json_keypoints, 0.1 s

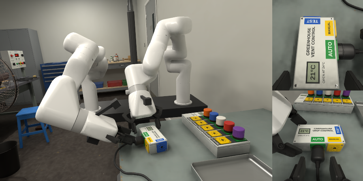R 651 -73 52, -19 84 -51, 98 22 0, 43. L 580 8 35, 57 13 -81, 22 -97 0, 89. Camera 1152 -41 337, -97 3 -25, 5 100 -7
{"right": {"points": [673.8, -173.1, 113.7, 619.8, -79.6, 52.4, 681.7, -65.6, 52.2]}, "left": {"points": [510.8, -7.8, 131.5, 591.9, -45.2, 34.6, 567.5, 61.0, 34.4]}}

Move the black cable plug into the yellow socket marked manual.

{"right": {"points": [672.2, -164.2, 107.7, 618.0, -70.8, 46.4, 679.8, -56.6, 46.2]}, "left": {"points": [514.6, -6.0, 125.5, 591.2, -23.9, 28.5, 575.7, 43.4, 28.5]}}
